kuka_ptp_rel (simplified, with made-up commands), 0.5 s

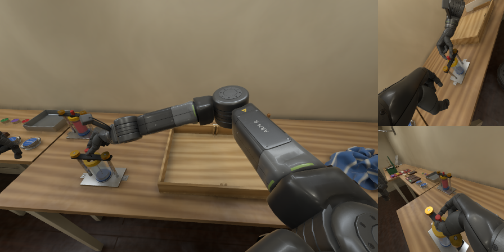R joints 91 18 -102 90 -136 34 -62, 548 123 172, 1 73 -69, 100 -1 1, 4, tips 15 33 124, 16 59 125, 7 45 63, -10 43 56, -22 41 51. L joints 82 52 -61 72 105 -84 -47, 536 311 236, 0 -1 -100, -41 91 -1, 22, tips 15 -21 124, 15 -73 125, 6 -43 74, -10 -40 66, -22 -40 59. Torso joints 375. Base. Head -27 39. Camera 71 -37 578, 68 -35 -64, -46 -89 0

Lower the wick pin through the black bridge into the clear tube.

R: PTP_REL {A1 -0.49, A2 -0.05, A3 0.00, A4 -0.18, A5 -0.56, A6 -0.13, A7 0.15}
R: GRIP(0.2)
L: PTP_REL {A1 0.01, A2 -0.04, A3 -0.01, A4 -0.06, A5 -0.01, A6 -0.01, A7 -0.02}
L: GRIP(21.8)
